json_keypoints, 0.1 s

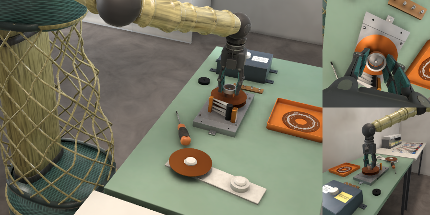R 785 0 913, 0 0 -100, 100 9 0, 47. Camera 1088 -1363 1701, -32 78 -54, 92 40 3
{"arm": {"points": [785.2, -0.9, 1033.0, 752.3, -3.6, 913.0, 818.5, 2.7, 913.1]}}

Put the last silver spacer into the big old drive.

{"arm": {"points": [784.8, -0.4, 1027.8, 756.1, -2.8, 907.7, 813.9, 2.7, 907.8]}}
